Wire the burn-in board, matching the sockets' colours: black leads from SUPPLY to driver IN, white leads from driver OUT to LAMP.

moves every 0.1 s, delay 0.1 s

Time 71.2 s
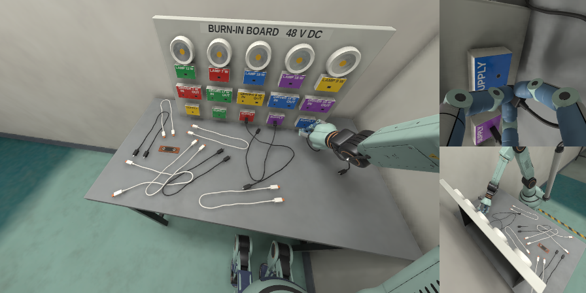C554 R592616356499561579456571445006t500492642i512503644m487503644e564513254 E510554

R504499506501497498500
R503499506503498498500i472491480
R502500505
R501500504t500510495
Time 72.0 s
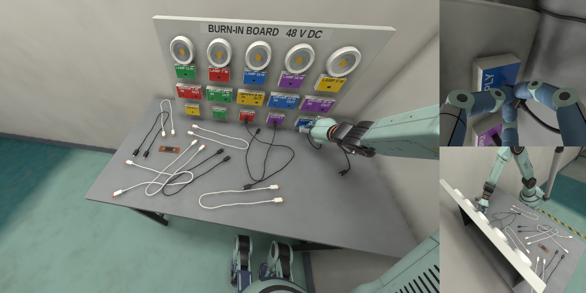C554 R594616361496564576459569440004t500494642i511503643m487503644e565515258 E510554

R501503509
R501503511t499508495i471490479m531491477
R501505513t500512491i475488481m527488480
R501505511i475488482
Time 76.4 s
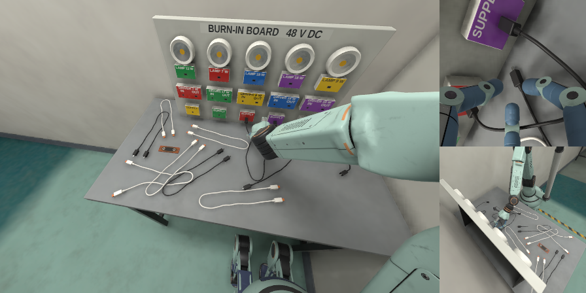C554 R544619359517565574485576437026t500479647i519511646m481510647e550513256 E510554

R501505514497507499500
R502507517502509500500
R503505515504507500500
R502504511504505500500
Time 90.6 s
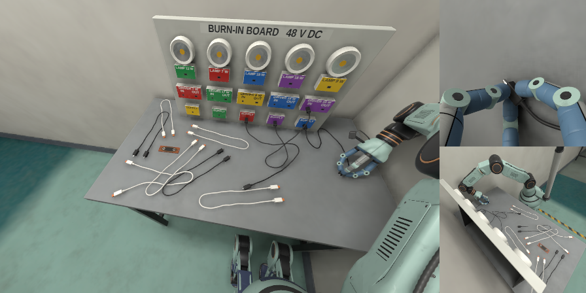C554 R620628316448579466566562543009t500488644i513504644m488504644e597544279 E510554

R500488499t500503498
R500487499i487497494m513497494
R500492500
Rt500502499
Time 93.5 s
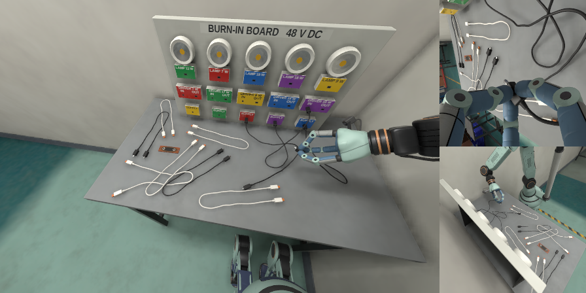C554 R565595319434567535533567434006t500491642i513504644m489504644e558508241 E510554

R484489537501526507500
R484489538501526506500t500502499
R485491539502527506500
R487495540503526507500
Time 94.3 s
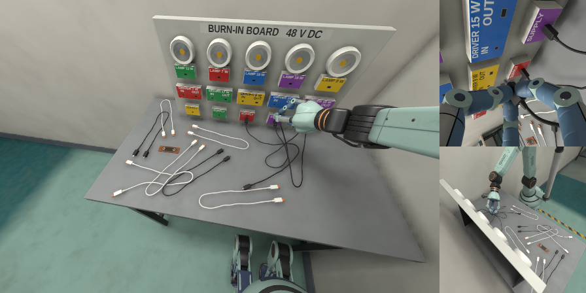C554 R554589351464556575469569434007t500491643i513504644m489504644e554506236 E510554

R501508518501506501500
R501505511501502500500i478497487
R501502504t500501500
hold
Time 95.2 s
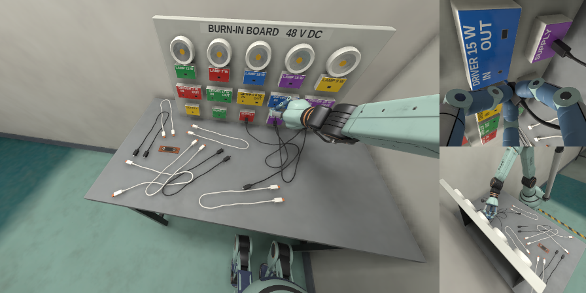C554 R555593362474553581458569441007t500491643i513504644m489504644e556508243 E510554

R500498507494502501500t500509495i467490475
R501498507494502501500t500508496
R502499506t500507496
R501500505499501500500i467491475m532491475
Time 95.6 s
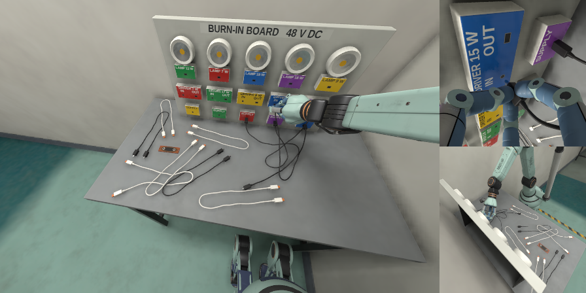C554 R555593364475559577456564437005t500493642i513504644m489503644e556508244 E510554

R501500504
R501500504
R501500504
R500500504t500506497i468491476m532491476
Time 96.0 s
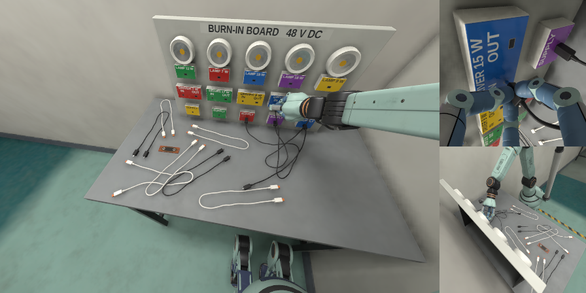C554 R555593366476560577455563437005t500493642i513504644m489504644e556509246 E510554

R500501506m531492477
R501502508
R501502509t500505497
R501502510i468492476
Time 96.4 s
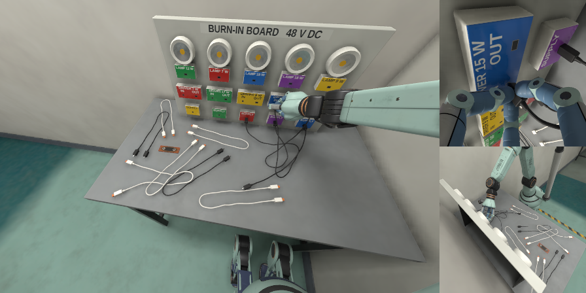C554 R555593368476560576455563437005t500493642i513504644m489504643e557509247 E510554

R501503510
R501503512t500504498
R501503512t500512492i473487481m526486481
hold
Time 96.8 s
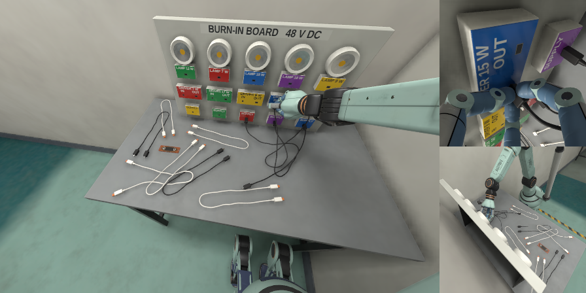C553 R555593370476560576455563437005t500494641i513506644m489506643e557510250 E510554

hold
hold
R501503506t500505497i485492492m514492492
R500502502t500499500i499500500m501500500
R500501499t500498500i502501500m499501500
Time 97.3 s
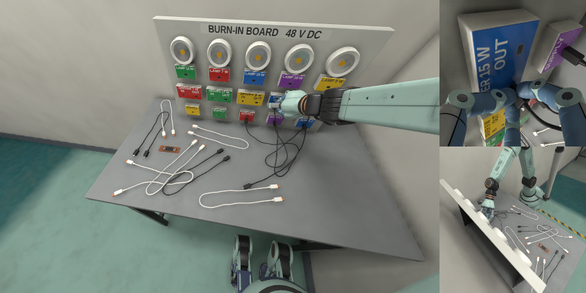C553 R556593370476560576455563437005t500496640i513506644m489506643e557510249 E510554

R500500497t500497500i503502500m498502500
R500499492
R500497487
R503490480t500499500i498499500
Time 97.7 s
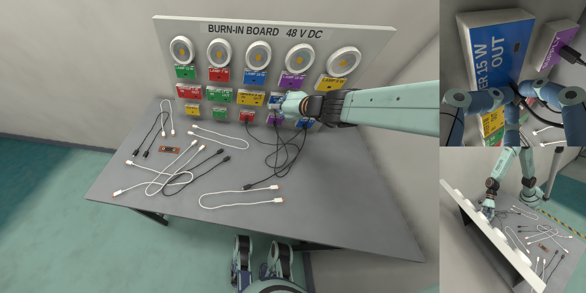C554 R555593367476560577455563437011t500493640i516507644m486507644e557509246 E510554

R505485475t500496501i499500500
R504489483t500492504i501501502m498502502
Rt500490505i502503502m497502502
Rt500492504i503503502m496502502
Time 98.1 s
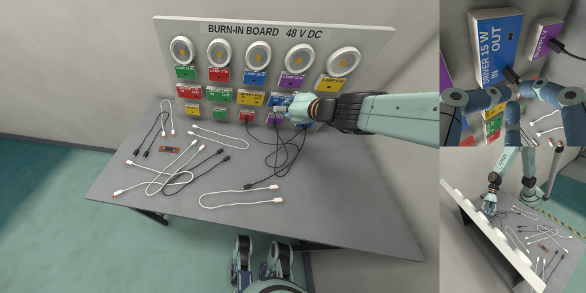C554 R557588360476559577455563437012t500490641i515507644m486508644e555507238 E510554

Rt500495502
R500499499t500497501m498501501
R501497496
R502494492
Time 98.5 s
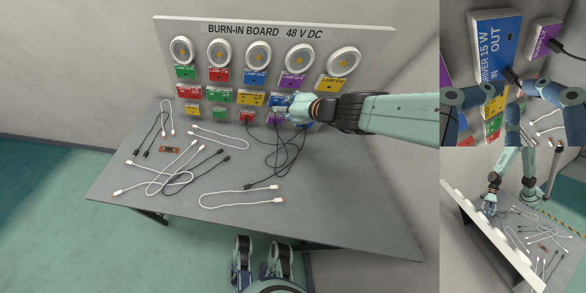C554 R557588359476560577455563437024t500480646i518510646m482510646e555507237 E510554

R503489485
R502485478
R493484470
R482487466
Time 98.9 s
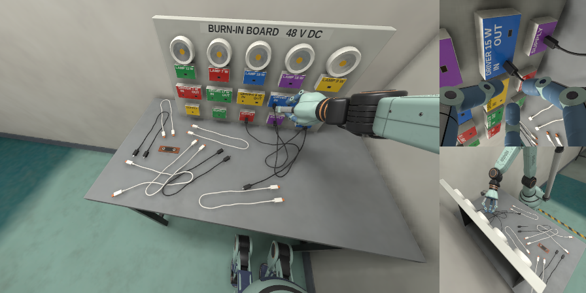C554 R558583353476559577455563437025t500479646i518510646m482510647e553505230 E510554

R468496471t500499500
R458506480499499500500
R454513488496496499500
R453515492493492497500
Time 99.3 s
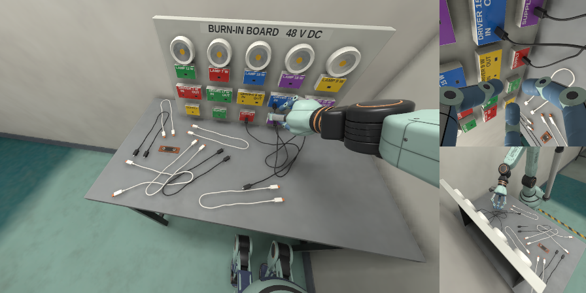C554 R546581341476560577455563437026t500479646i518510646m482510647e552504215 E510554

R453515496495487495500
R453515500499481493500
R453516505501478491500
R453516509503476490500
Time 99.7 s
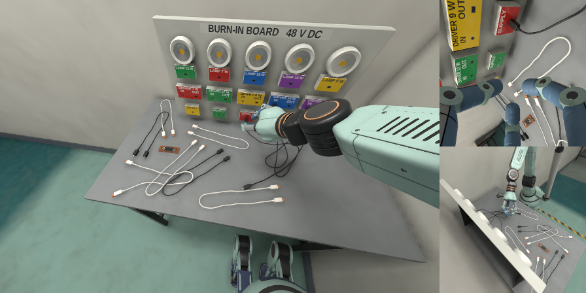C554 R525588338468566568473562426026t500478646i518510646m482510647e557504220 E510554

R454516514504476490500
R455515518505476491500
R456515523506476491500
R459514526506477492500
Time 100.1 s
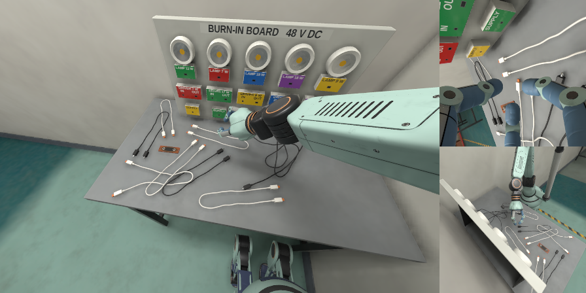C554 R504595343456569558510567427026t500478646i518510646m482510647e555506236 E510554

R460516527506477492500
R461518527507477492500
R465524524508478494500
R471529520508479495500
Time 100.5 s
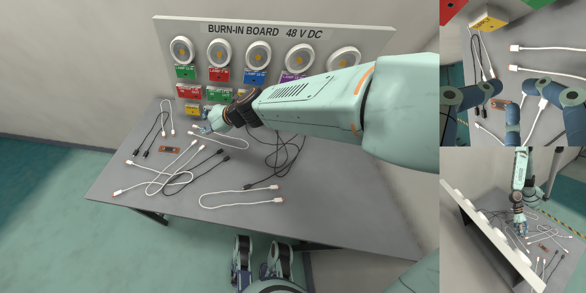C554 R486603353447571547542570442026t500478646i518510646m482510647e548513255 E510554

R479529515507484497500
R487527510505490499500
R494520505
R497513502501499500500
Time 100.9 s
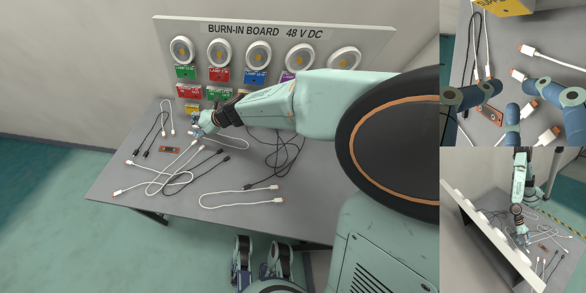C554 R476615359440570539558572461026t500478646i518510646m482510647e542521269 E510554

R499506501
hold
hold
hold
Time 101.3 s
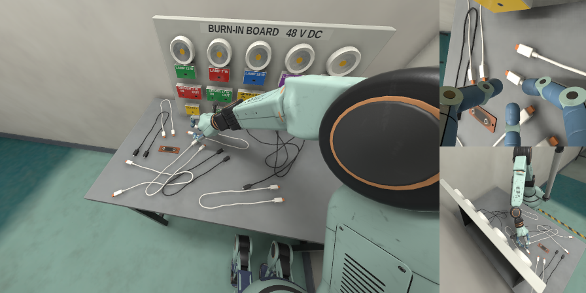C554 R475619360440569539558572462026t500478646i518510646m482510647e541523271 E510554

R498501501
R495502503499501499500
R490504506499502498500
R486505509499503497500
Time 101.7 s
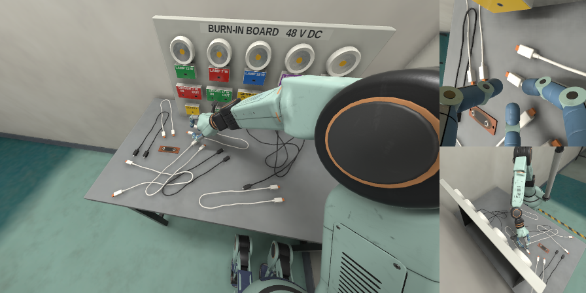C554 R473620361441570539558571461026t500478646i518510646m482510647e540523272 E510554

R485508509498503497500
R488510508498503497500
R492508506499503498500
R496506503
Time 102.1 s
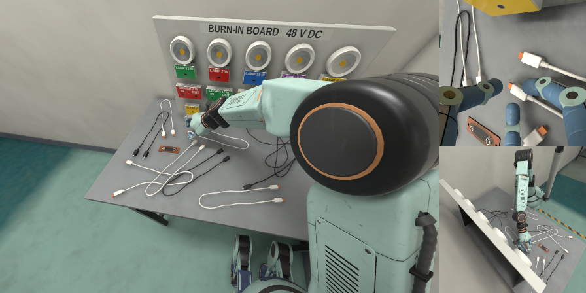C554 R468623364446574540560567456026t500478646i518510646m482510647e536527276 E510554

R499507501
R500508500
R500507500t500503499i496498498m505497498
R500504500t500504500i497498500m503498500
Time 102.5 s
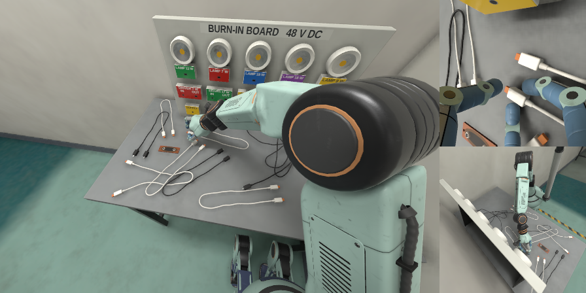C554 R467626365446574540559567456026t500478646i518510646m482510647e535528277 E510554

R500503500t500502500i498499500m503498499
R500503500t500505498i494497497m507496497
R500503500t500499500i500501500m501500500
R500502500t500503499i496498498m505498498
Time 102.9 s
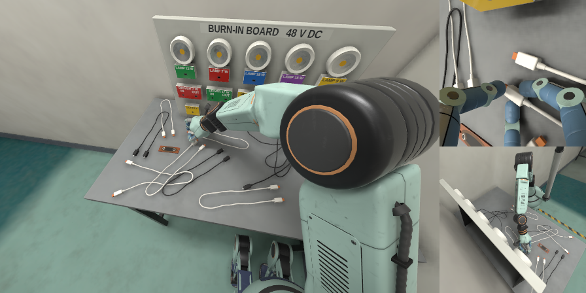C554 R467628365446574540559567456016t500483645i514508645m486507645e534529278 E510554

Rt500506498i491495496m509496496
Rt500510496i487494494m513494493
Rt500505498i491496496m509497496
R500500500t500502499i490497496m510497495
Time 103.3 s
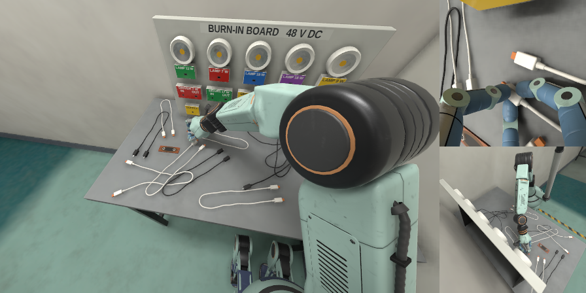C554 R467628365446574540559567456009t500490643i513505644m487503644e534529278 E510554

Rt500502499i489496495m512497494
R500497500
R500492500
R500488500
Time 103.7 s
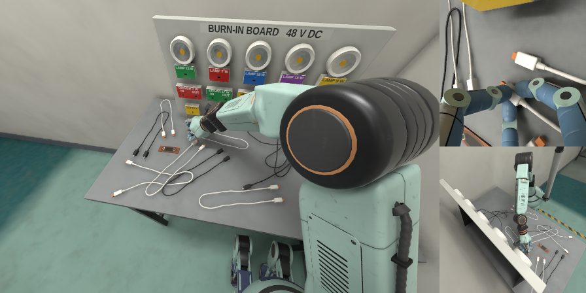C554 R467627365446574540559567456008t500490642i513504644m487503644e534529278 E510554

R500487500
R500491500499500499500m512498494
Ri489497494
R500500500500500500500
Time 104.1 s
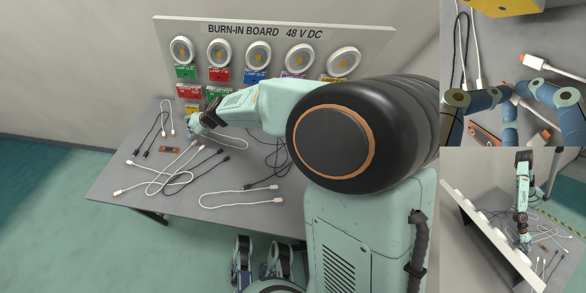C554 R467623365447575540560567455008t500490642i513504644m487503644e535527276 E510554

hold
Ri489498495
Rt500504498i487496493m514497493
R500496498t500506497i484495491m517495490
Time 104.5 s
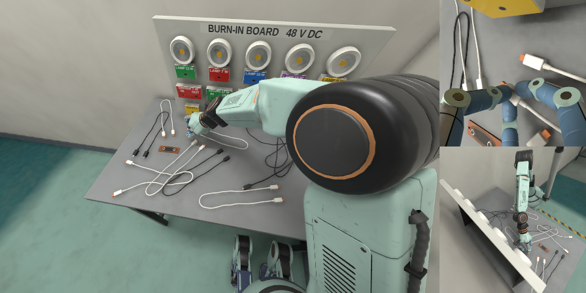C554 R467623365446574540560567456008t500490642i513504644m487503644e535527276 E510554

R500492494i483494491m518495490
R500484489501499501500
R502476485502499502500t500505497
R507468480503502502500
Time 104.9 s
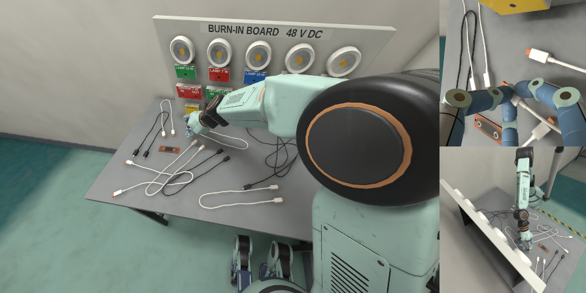C554 R467619362446574540559567456007t500492642i512504644m488503644e536525273 E510554

R514464478504505503500i483495490
R525465480504511504500
R536470485504517505500
R543478491504521505500m519496490
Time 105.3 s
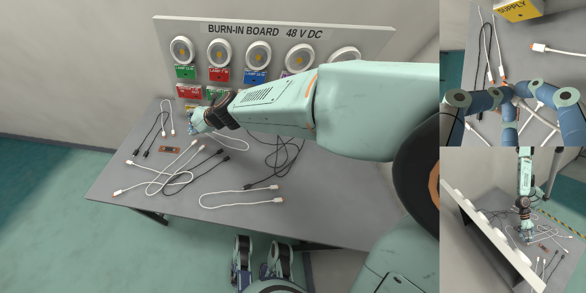C554 R476603354447568552550574454006t500492642i512504643m488502644e544515259 E510554

R547484496503523503500
R548488498502523502500
R548489499501524501500
R548489500501524501500
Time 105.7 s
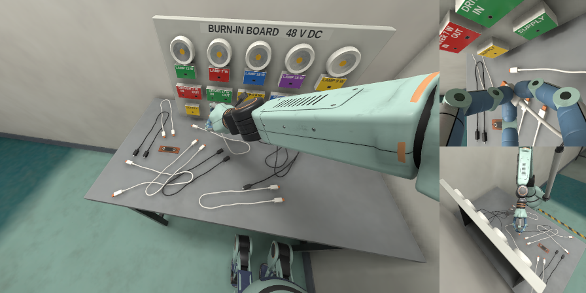C554 R497595352465563570529578444006t500492642i512504643m488503644e552508244 E510554

R548489500500524500500i482496491
R548489501499525500500
R548490503498525501500t500504498m519496489
R545494511496524501500i482495490
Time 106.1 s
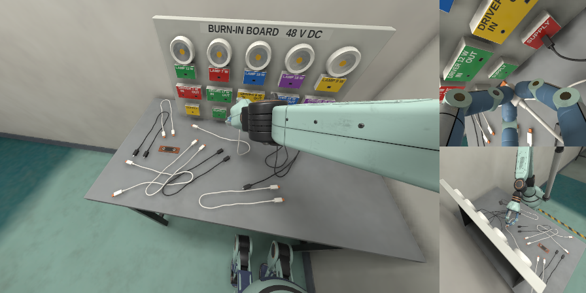C554 R519590352492563577506578437006t500492641i512504644m487503644e555506236 E510554

R541499519495523500500m520496489
R530506524495518500500
R518510525496513500500m520497489
R509509520497507499500
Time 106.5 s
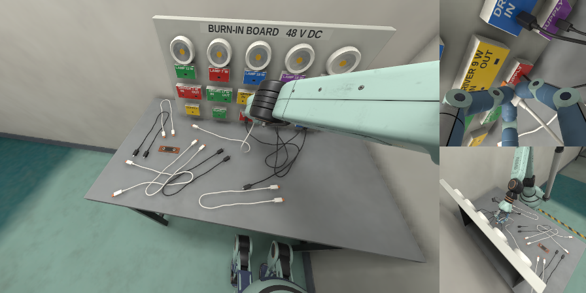C554 R535591360513568572486573433006t500492642i512504644m487503644e554507240 E510554

R504506513499503499500t500503498
R501503506
hold
hold
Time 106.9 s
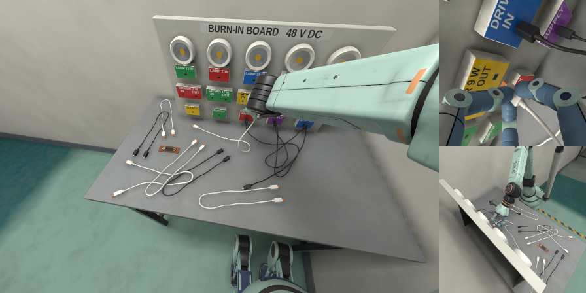C554 R536593365517569570483572433006t500492641i512504644m488503644e552509247 E510554

hold
R500499503500499500500t500509494i475490482m528493481
R500499506499498500500t500511493i473489480m530492479
R501499507498498500500t500510494
R501499507498498500500i472490480m530492478
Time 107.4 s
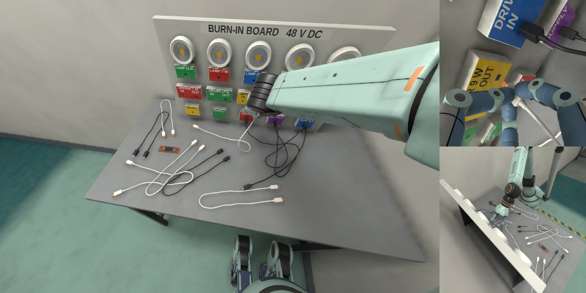C554 R536593366516570570484572432004t500494640i512504643m488502644e551510248 E510554

R501499506
R501500505t500508495
R501500505
R501500504
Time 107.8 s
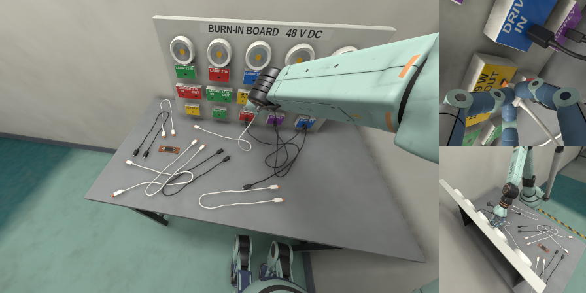C554 R537593368515571569485570431004t500494640i512504643m488502644e551510250 E510554

R500501503
R500501504t500507496m531492477
R501502506
R502503508
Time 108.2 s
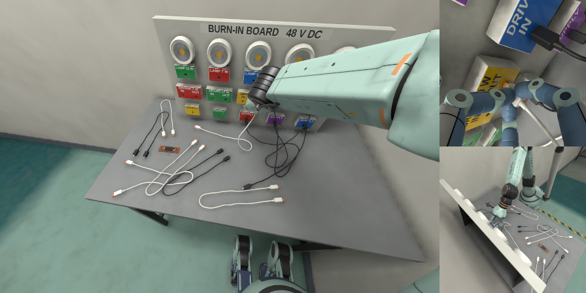C554 R537593370515571569485571431004t500495640i512504643m488503644e551511251 E510554

R502503509i471490480
R502503510t500506497
R503504511i471490479
R503504512t500504498m531492477
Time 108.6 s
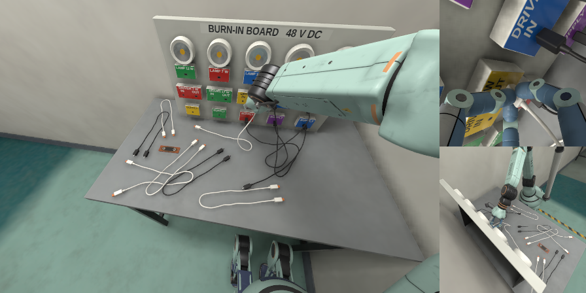C553 R537593372515571569485571431003t500496639i512505643m488504644e551511253 E510554

R503505512t500507495i475486481m527487480
hold
hold
R501504507t500505497i480488487m521489486
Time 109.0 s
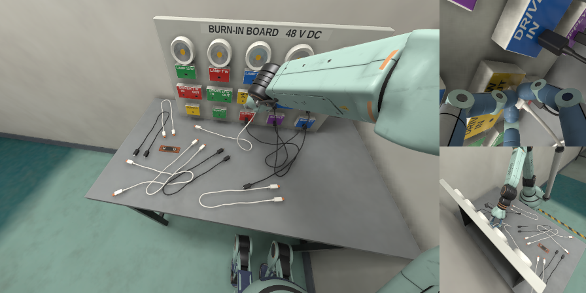C553 R537593373515571569485570430003t500498638i512507643m488505644e551512255 E510554

R501502503t500502499i493496496m508496496
R500502500t500499500i500501500m499501500
R500501497t500498500i502502500m498502500
R499499493
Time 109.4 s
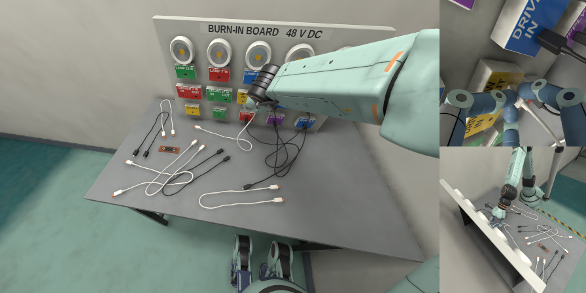C554 R537593372515571569485571431006t500496639i513507643m486505644e551511252 E510554

R498496488
R496487480
R495482477i499500500
R497487485t500492504i501501502m498502501
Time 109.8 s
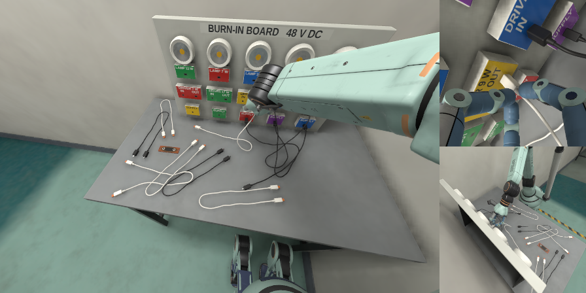C554 R536590366515571569486571431009t500495639i514508643m485507644e552509247 E510554

Rt500488506i503501503m497503502
Rt500488506i504502502m497503502
Rt500492504
R500499499t500495502i502501501
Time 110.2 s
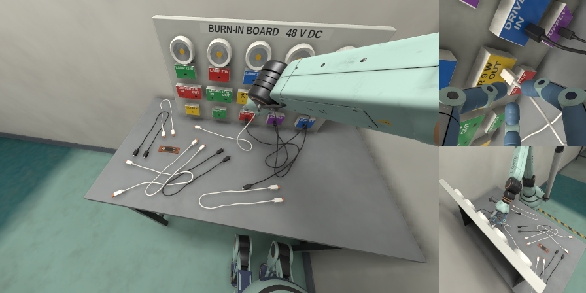C554 R535587362515571569485571431021t500483645i517510646m483509646e553508243 E510554

R499497497500500501500t500497501m499501501
R498493493501499501500
R496487486502498501500
R492483481503497502500
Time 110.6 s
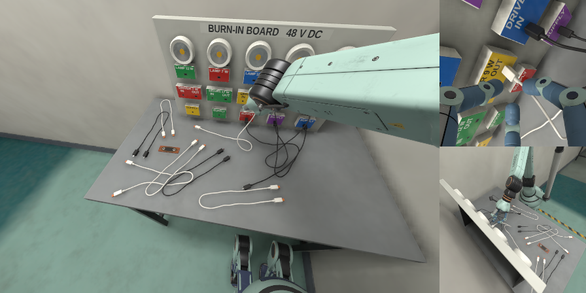C554 R535585360513570570485571431026t500479646i518511646m482510647e554508241 E510554

R481484479503493502500
R469490482502488502500
R461504494500484501500
R458517506499481500500
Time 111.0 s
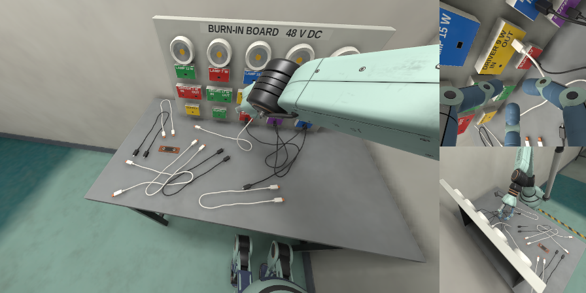C554 R524579353502568574492573433026t500479646i518511647m482511647e557506232 E510554

R458525513499480500500
R459527515500480500500
R459527515502481500500
R459527514503482501500
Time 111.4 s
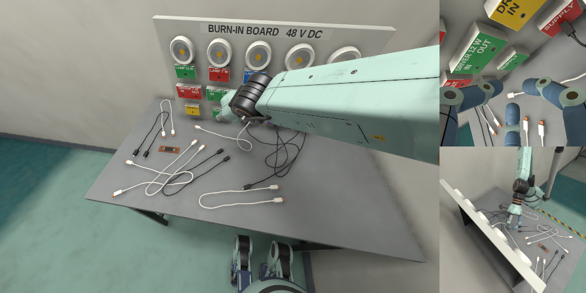C554 R508588357484569571510573432026t500479646i518511647m482511647e553508241 E510554

R460528514504483501500
R462531514504483500500
R466535513504485500500
R472537512504487500500
